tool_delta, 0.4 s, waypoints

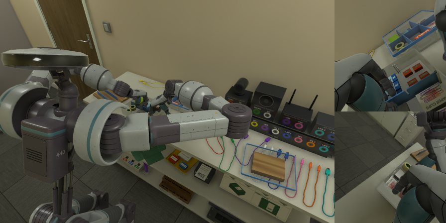R -88 871 979, 7 100 -2, -94 7 33, 72, tips 21 -5 153, 21 121 154, 9 54 93. L -213 895 1113, 5 100 5, -57 7 -82, 13, tips 21 -41 153, 30 -75 154, 6 -74 154. Base. Camera 943, -3 65 76, 100 5 0

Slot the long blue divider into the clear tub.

R500499495502500500499t500500500i501498500m500500500 L492499481500500500501t500500500i500500500m500500500 B500500500
